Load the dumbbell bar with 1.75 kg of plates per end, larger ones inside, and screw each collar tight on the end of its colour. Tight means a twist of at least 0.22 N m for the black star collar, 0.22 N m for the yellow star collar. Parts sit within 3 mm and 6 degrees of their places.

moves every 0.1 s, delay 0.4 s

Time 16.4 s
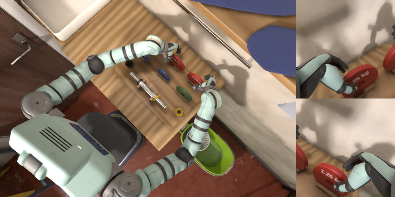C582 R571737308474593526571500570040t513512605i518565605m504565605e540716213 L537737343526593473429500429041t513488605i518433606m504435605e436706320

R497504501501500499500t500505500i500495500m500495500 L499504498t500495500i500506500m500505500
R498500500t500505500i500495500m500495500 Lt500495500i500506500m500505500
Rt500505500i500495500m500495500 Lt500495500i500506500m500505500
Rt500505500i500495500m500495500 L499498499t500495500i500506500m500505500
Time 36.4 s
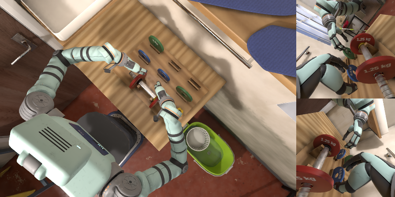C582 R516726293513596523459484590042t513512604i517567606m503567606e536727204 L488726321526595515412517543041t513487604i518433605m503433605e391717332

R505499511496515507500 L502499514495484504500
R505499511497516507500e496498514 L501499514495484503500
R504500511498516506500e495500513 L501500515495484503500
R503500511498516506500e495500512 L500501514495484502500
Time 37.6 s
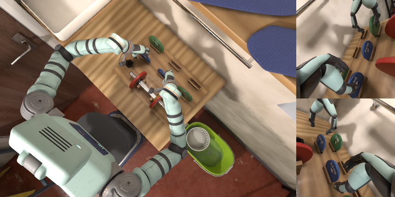C582 R522728308488599505531499595042t513512604i517567606m503567606e534721220 L490728341502600499405502470041t513487604i518433605m503433605e397709336

R504507507504515505500 L500508511497485497500
R503511506503512503500 L501511508498488498500
R503513505502509501500 L501512505499491499500
R502511502501506501500 L501511503500494500500
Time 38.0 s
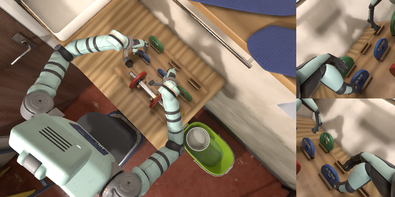C582 R524730314480597513554500584042t513512604i517567606m503567606e531722223 L490729348506599491415500447041t513487604i518433605m503433605e397709336

R501508500501504500500 L501507501500497500500
R500504500 L501503499
R500500499
L499498499
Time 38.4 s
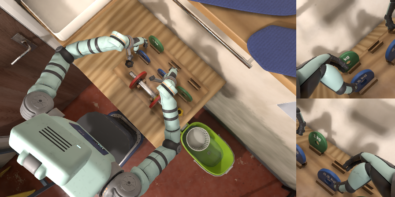C582 R525735317478595521569500573042t513512604i517567606m503567606e527726224 L490734352511599488427500432041t513487604i518433605m503433605e397712335

hold
hold
hold
L500498499
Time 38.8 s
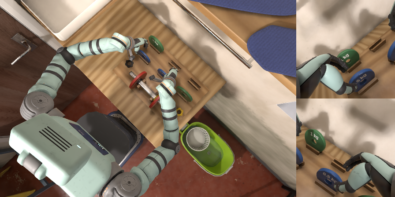C582 R526737318479595523571499570042t513512604i517567606m503567606e526727223 L491737352511599489429500430041t513487604i518433605m503433605e397713334

R500498499 L501498499
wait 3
R499501500t500505500i500495499m500494499 L500502499t500495500i500505500m500505500
R498505500500500501500 L500506499
R497510501t500505500i500495500m500494500 L501510498i500505500m500505500
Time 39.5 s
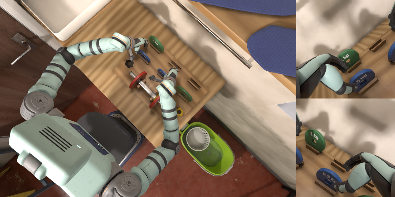C582 R526737318479595523571499570042t513512604i517567606m503567606e526727223 L491737352511599489428500430041t513487604i518433605m503433605e398713334

R496514502499500500500t500504500i500496500m500495500 L501514497500499500500t500496500i500505500m500505500
R496514503t500504500i500496500m500495500 L501515497i500506500m500505500
R496512503i500496500m500495500 L501514497t500497500i500506500m500505500
R497509501t500504500i500496500m500495500 L501510498t500497500i500506500m500505500
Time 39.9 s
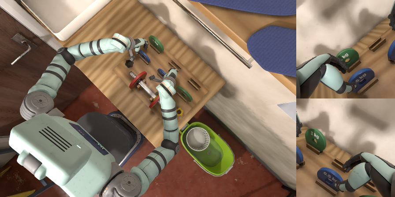C582 R525739318478595522571500570034t513516604i517563605m503562605e526727223 L491739352511599489428500430034t513484604i518437605m504438605e398714334

R498505500t500504500i500496500m500495500 L500505498t500497500i500506500m500505500
Rt500504500i500496500m500495500 Lt499497500i500506500m500505500
Rt500504500i500496500m500495500 L500499499t499497500i500506500m500505500
Rt500504500i500496500m500495500 Lt500496500i500506499m500505500
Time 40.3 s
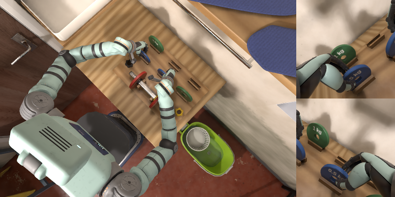C582 R524746320478595521571500570025t513520604i517558605m503556605e524729223 L492746352511599489429500430024t513480604i518444606m504443605e398717332

Rt500504500i500496500m500495500 Lt500496500i500506499m500505500
Rt499504500i500496500m500494500 Lt500496500i500501500m500505500
Rt499504500i500496500m500499500 Lt500496500m500505500
Rt500499500i500496500 Lt500500501i500501500m500501500
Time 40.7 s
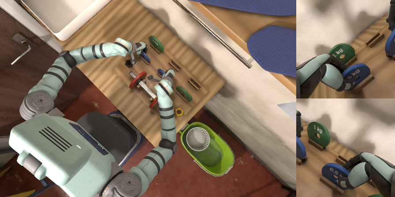C582 R524747320478595522571500570015t513524604i517553605m503550605e524730223 L492747352511599489429500430014t513477604i518451606m504449605e398718331

Rt500499500i500495500 Lt501487496i499510496m500504497
L499498499t503474488i499518491m500509494
R500497499t501516495i500493497m500494497 L499496499t505465481i498523487m501512493
R499494498t503530487i499485492m501489495 L499493499
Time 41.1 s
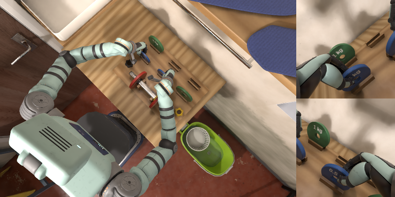C582 R524747320478595522571500570009t513527605i517549605m503548606e524730223 L492747352511599489429500430009t513474605i518453606m503454606e398718331

R499489498t505538480i499479488m501487493 L499489498i499523488m501513494
R499483498500499500500t505535481i499479488 L499484497501501500500t504467482
R498477496500497500500i500478488m500486493 L498481497501503501500i498523487m499513493
R498473495500495499500 L497480496501505501500
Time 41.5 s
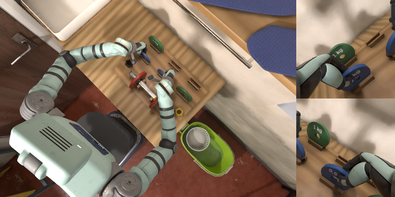C582 R524747320478595521571500570006t513527604i518546605m503547605e524730223 L492747352511599489429500430005t513472604i517455605m505454605e398718331

R499471493499492498500 L496482495501508501500
R500471492498488498500 L495486495502510502500
R500472492498485497500i498480488m496485491 L494490494503513503500
R500472491497484496500 L493492494504516503500
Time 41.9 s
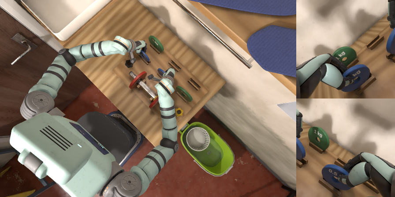C582 R523740319478595520569500572005t513529604i518546605m507547606e525728224 L492741351510599489427500432004t513472604i517455605m502455605e398716333

R500472490497483496500 L493493494504517502500e496500500
R500472489498482496500t507534480m500485492 L493494493504517502500e496500500
R502475487498482495500 L493494492504516502500
R503479485499482495500m501487493 L493494492505516502500
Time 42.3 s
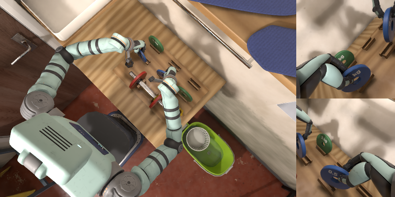C582 R523729316479597514554500584005t512529604i518546605m506547606e529723225 L490737350505600492416500446004t513472604i517455605m503455605e396713335

R505483482499483496500 L493494493505517501500
R506487479499483496500t503533481i498477487m503490494 L492494493504517501500
R507490477499482495500 L492495492504517501500
R509493475499482495500t501533482i498476487 L493496491505517501500
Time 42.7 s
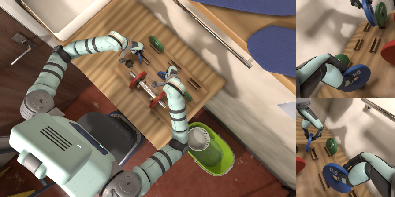C582 R524719311484599505530500596004t515530604i518547605m501545605e534716225 L486736347501600498405500469004t513472604i517455605m503455605e393712335

R510495475500482495500 L493497491505517500500
R510496474500483495500 L493498492505517500500
R508497474501483495500e504504484 L493498492505516500500
R505499474501482496500 L493498491504516499500
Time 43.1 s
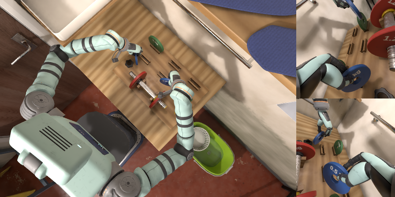C582 R527715302491600500503500600003t516530604i518548605m501544605e539713220 L483735345500600506400501495004t513472604i517455605m503455605e390711336

R503502475501482495500t500533481m503489494 L493499491504517499500
R501504475501483495500 L493499491505517499500
R499507474501483496500 L493499491505517498500
R498509474502483496500t499533482 L493498491504517498500
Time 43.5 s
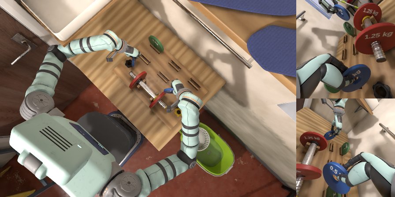C582 R532715292499600501477499597004t516530604i518547605m501544605e542714212 L481735342503599513402500520004t513472604i517455605m503455605e387711336

R497510475502483496500e494514483 L492499492504516498500
R496513477502484497500e492515485 L491499491504515498500
R494517481501487497500 L491498487503514498500
R492521485501490498500m504488493 L490498483502512498500
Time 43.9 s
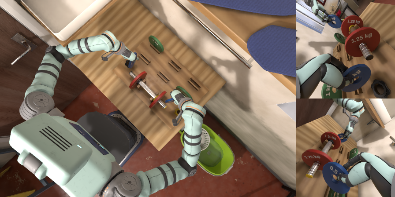C582 R532718281506600504452500588004t516530604i518547605m501545605e543716203 L478736339510598519411501545004t513472604i517455605m503455605e385712335

R491523490501494499500 L490499482502509499500
R490524493500496499500 L491500481501507499500e496507496
R490521496t499533482m504487493 L493501483500504500500
R492515498500499500500 L495501486500502500500
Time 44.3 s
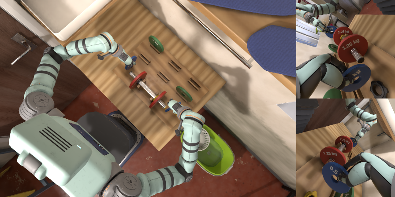C582 R530726272510599509434500575004t515530604i518547605m501545605e540723195 L475737334518596521423500564004t513472604i517455605m503455605e382713334

R495508499500499500500e490510501 L497501491
R497503499e493506503 L499501495
R498500499e498502501
Rt499533481m503486491
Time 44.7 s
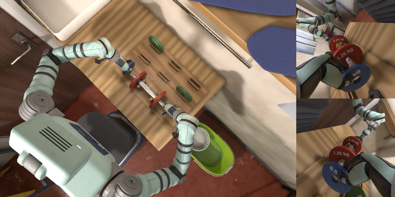C582 R527737270510599510430500571004t514530604i518547605m501545605e534731191 L472738327521596521429500571004t513472604i517455605m503455605e379716332

hold
hold
R498496499500499500500m499487493 L499497498
R498497500500498500500t504534482i498481489
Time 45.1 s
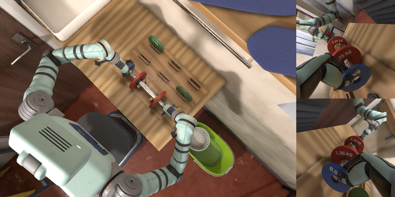C582 R526739270510599510430500571004t514529604i518547605m501545605e531734191 L472739325521596520429500571004t513472604i517455605m503455605e378717332

R497497501500497500500t509533483i498483490m500483490 L500498497501501500500
R496497502500496500500t512533483m505480488 L501498496
R496497503500496500500 L502497495500501500500
R495497504501496499500t513534483m502481490 L502497494t503467482
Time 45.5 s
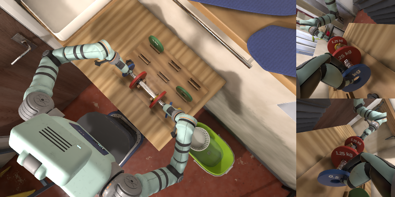C582 R525739270509599509429500570003t504530603i518542604m502549607e531734191 L472739325521596520429500571004t513472604i517455605m503455605e378717332

R494497504 L503497493
R493497504t514534482m501482490 L504497493
R493497504500500500500 L505497493
R494497504 L505497493
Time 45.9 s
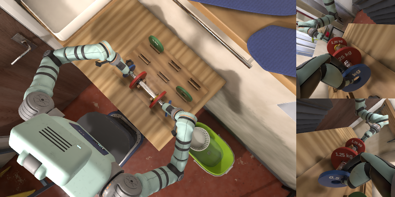C582 R524739272509599510425500566003t504529603i518542603m503549606e531733193 L473740324521596520430500572004t513472604i517455605m503455605e379717332

R495497503t514534482 L503497494
R496497502t515535481i498484491 L501497496
L500497498
hold
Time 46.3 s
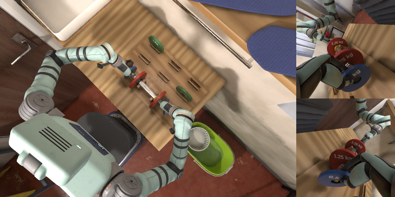C582 R522739274509599510424500565003t505529603i518542603m504548606e531733195 L475740321521596520430500572004t513472604i517455605m503455605e382718332

Rt516535480m500482489
hold
Rt517535480
hold
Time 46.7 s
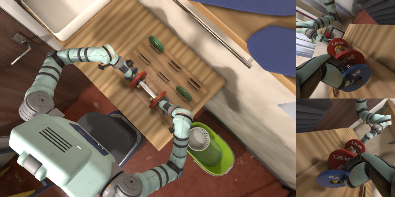C582 R521739275509599510424500565003t505529604i518542603m505548606e531733196 L476740320521596520431500572004t513472604i517455605m503455605e383718332

R498497500
Ri498479488m502485491 L498497500
Rt506535480m501489493
hold
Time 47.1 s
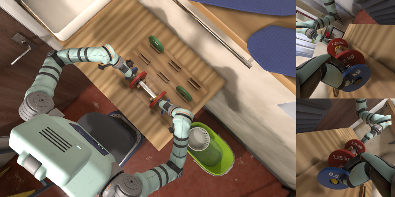C582 R521739275509599510424500565004t509529604i518544604m503547606e531733196 L476740320521596520431500572004t513472604i517455605m503455605e383718332

Rt503535481
hold
R499499499t500519493i499489495m498494497 L499499499t500482493i499512495m500506497
Rt499500500i500500501m499500500 Lt501500500i500501500m500501500
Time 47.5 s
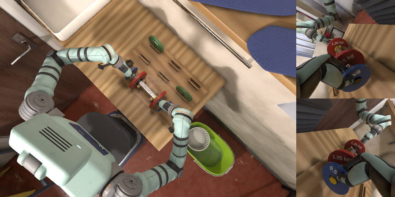C582 R521739275509599510424500565003t518529604i517546605m505543604e531733197 L476740320521596520431500572004t513472604i517455605m503455605e383718332

Rt500499500i500501500m500501500 Lt500501500i500499500m500499500
R499499499t501499500i501502500m501502500 L499498499t500501500i501499500m500498500
Rt501499499i500502499 Lt500501499i500498499m500498499
Rt500499500i500503500m501502500 Lt500502500i500497500m500497500
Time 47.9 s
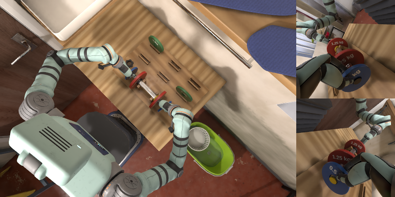C582 R521739275509599511424500565004t518528605i517546605m505544604e531733197 L476740320521596520431500572005t513473604i517455605m503455605e383718332

Rt498493499i500509500m500510500 Lt500507500i500489500m500490500
Rt496489500i500514501m500512501 Lt500511500i500485500m500485500
Rt495485500i500518501m499517501 Lt500515500i500483500m500485500
Rt496484500i500519500m498522500 Lt500516500i500482500m501479500
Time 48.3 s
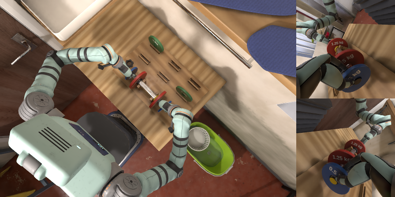C582 R521739275509599510424500565009t519525605i517548605m506546604e531733197 L476740320521596520431500572010t513475604i517453605m503452605e383718332

Rt498483500i500519500m498525500 Lt500517500i500482500m501474499
Rt499482499i500518499m497533497 Lt500515500i500485500m501472498
Rt499484498i500513499m496535496 Lt500509500m501471497
Ri500509499m495537492 L501497494500501500500m501472494
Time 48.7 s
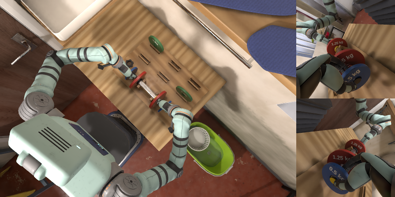C582 R521739275509599510424500565036t515513605i518564606m506560605e531733196 L475740320521596521430500572038t513488604i517436606m503439605e383718332

Rt500495499i500506499m495536488 Lm500473493
Rt500498500i500506498m494536486 Lm500474492
Ri500507498m494536485 L503496493m500474491
Rm494536484
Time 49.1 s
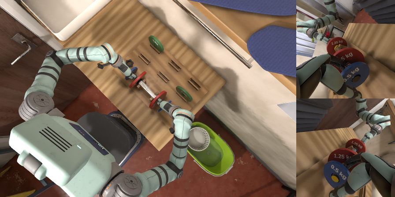C582 R522740274509599511424500565075t513493604i518584605m505577608e531734195 L475740322521596520430500572070t513504605i517418606m504425607e382718331

Ri501507497m494536485 Lm500474490
Ri501507497m494536485 Lm500473490
Ri501507497m494536485 Lm499472490
Ri501507497
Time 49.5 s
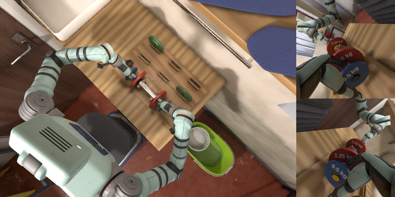C582 R522740274509599510424500565081t513489603i517586605m504580607e531734195 L475740322521596520430500572072t513504605i517418606m504422607e381718331

Ri501508497m494537484 Lm499473490
Ri501507497
Ri501506498
Ri501505499m494537484
Ri501502500m494538484 Lm499472490
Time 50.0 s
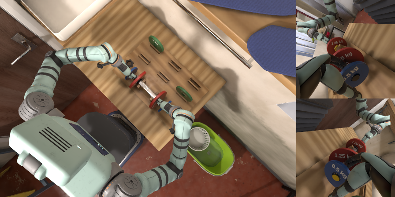C582 R522740274510599510424501565081t513489603i518587604m504581607e531734195 L474740322522596520430501572072t513504605i517418606m504421606e381718331

hold
Ri501502499
Ri501501499
Ri501500500
Ri500498501 Lm499472490
Ri499496502m493538483
Ri499499501
Ri499503500
Ri500504499m494538483 Lm499471490
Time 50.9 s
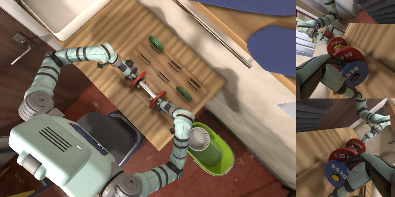C582 R522740274510599510424501565081t513489603i519587604m504582607e531734195 L474740322521596520430501572073t513504605i517418606m504421606e381718331

Ri500503499
Ri500504499
hold
Ri500505498
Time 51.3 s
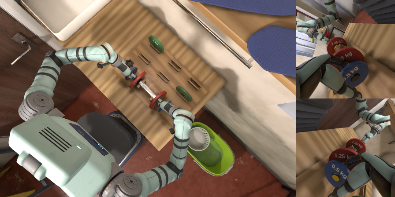C582 R522740274509599510424500565081t513489603i518586605m503582608e531734195 L474740322521596520430501572073t513504605i517418606m504420606e381718331

hold
Ri500506498
Ri500507498
Ri500507497
Ri500508497 Lm498472489
hold
Ri500509497m495538483
hold
Ri501509496
Ri501510496
hold
Ri501511496 Lm499471490
R492495505 L504495492500501500500
R492494505i500511495 L504493493499501499500
R492491505i500512495 L503489494497500497500
R492488504 L501485497495500494500
R493485504i500512495m496536483 L499485501493499493500
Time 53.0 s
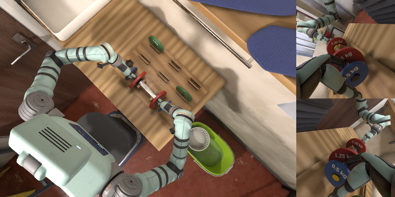C582 R522740274510599510424501565081t513490603i518587605m503583608e531733195 L474740322521596520430501572073t513504605i517418606m503420606e381718331

R493482504e505493509 L498486505490496494500
R492479505m498531484e506492511 L497489510490493496500
R491478507500501501500i500506497 L496494514491490498500m499484494
R490479511500502501500i499504498m500524486 L495499518492487501500m500496499
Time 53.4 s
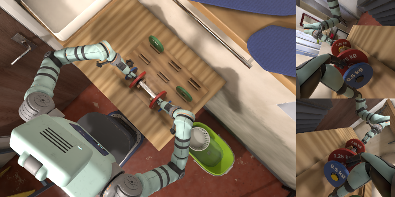C582 R523738274510599510424501565081t513490603i518590604m502587607e532732195 L475737322527595514430509571075t513504605i517418606m504417605e379718331

R488479515500504501500i499503499m500524488 L494502521492485503500m501515506
R488482517500506500500i499496502m502501500 L494505521492484505500m501519507
R489483517500507501500i500492503m503483509 L496504519493484506500m501518506e499498501
R488486519500509502500i500493503m502479510 L497503518494484506500m500511503
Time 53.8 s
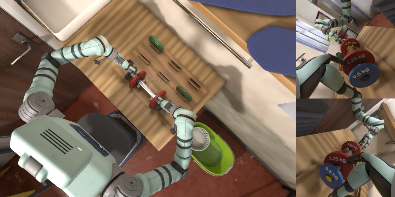C582 R522730274509599510425500566081t513489603i519594602m501595603e536728198 L474733326530595504423522559081t513504605i517418606m502393597e376719330

R486488522501510501500m501482507e494496526 L498504518494484506500
R482490526501511501500e491497528 L498504519494483505500
R480492528500512501500e490496528 L497504520495483505500m500501500
R480494528500512501500e489497528 L497504520495483505500
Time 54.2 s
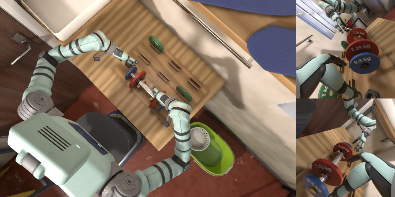C582 R516723283508599508432500573081t513489603i518591603m503604600e538723206 L472736336523597499409521536076t513504605i517418606m503413604e374718330

R480495528500512502500e487497527 L497504519495483504500
R480496527501512502500e486497526 L498504519496483504500
R479498527501512501500e484497526 L498503519496483504500
R478499527500512501500e482498525 L498504519496483504500
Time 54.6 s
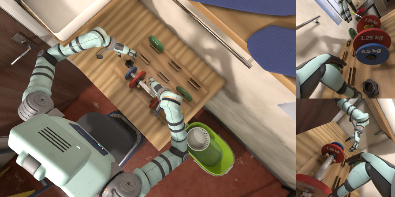C582 R509719295508599506446499584081t513490603i518590604m503590605e535720217 L471738345515599495402515510074t513504605i517418606m503417605e374716331

R478499527500512501500 L497504519496483504500
R478500527501512501500 L497504519497482503500
R478500526501512501500 L498503520498482502500
R479500526501513501500e488486521 L499502519498482501500
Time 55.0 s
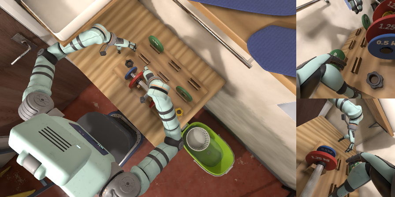C582 R500719308507600504462499592081t513490603i518590604m503590605e530719229 L470741354511599490402509483074t513504605i517418606m503417605e374714332

R479500526501512502500e495478520 L499502519498482501500
R480502525500512502500e495475519 L500502519498482501500
R482506523500512501500e494475518 L500501519498482500500
R483510520501512501500e493479515 L499500517499484499500
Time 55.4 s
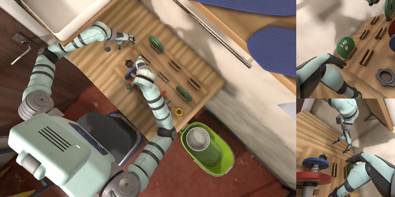C582 R490720321506600502480499598081t513490603i518590604m503590605e521716240 L469743363509599487410503457074t513504605i517418606m503417605e376713333

R484513517501512502500e487489513 L499500514499487499500
R486517514501512502500e482499510 L500499510499490499500
R488522511500512502500 L500499506500493499500
R490527509500511502500 L500498502500496500500
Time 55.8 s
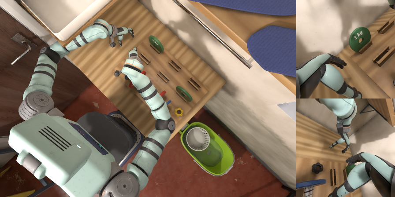C582 R481722332504600501498499600081t513490603i518590604m503590605e519705249 L469745372513598486425500434074t513504605i517418606m503417605e378713334

R491530506500510501500 L500498500
R493529504500509501500 L500498499501500500500
R494528503501507501500
R495525502501505501500e490507502
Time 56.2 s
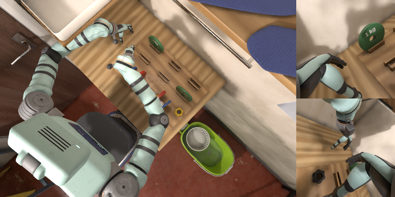C582 R475731339502600500516500599081t513490603i518590604m503590605e512703254 L469745377516598486435500424074t513504605i517418606m503417605e380713334

R496521501500504500500e494499503
R498517501e497495504
R498512500e498496503
R499508499e499497502
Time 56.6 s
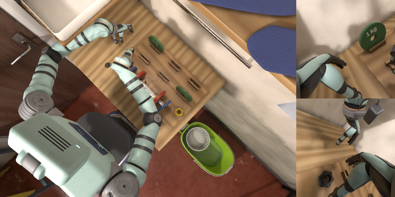C582 R472745341500600500528500596081t513490603i518590604m503590605e505708255 L469745377516598487435500424074t513504605i517418606m503417605e380713334

R500505499e499496502
R500502499e499496502
hold
hold
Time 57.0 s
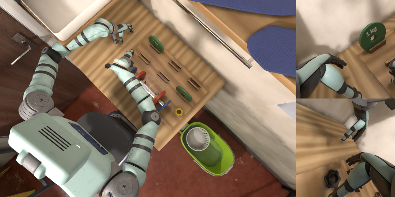C582 R471752342500600500531500595081t513490603i518590604m503590605e503707256 L469745377516598487435500424074t513504605i517418606m503417605e380713334

hold
hold
L501498498
L502497498
L501497498
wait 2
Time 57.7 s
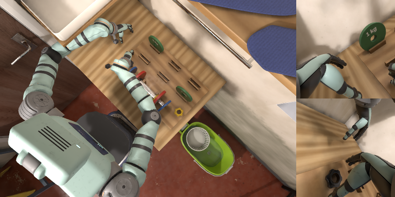C582 R471754343500600500531500595081t513490603i518590604m503590605e503706256 L469745377516598487435500424074t513504605i517418606m503417605e380713334

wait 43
R500503499500501500500t500510501i500491501m500494500
R500508499t500515501i500485501m500488500
R500513498t500515501i500486501m500488500e498500501
R500515498501500500500t500512500i500488500m500488500e499497502
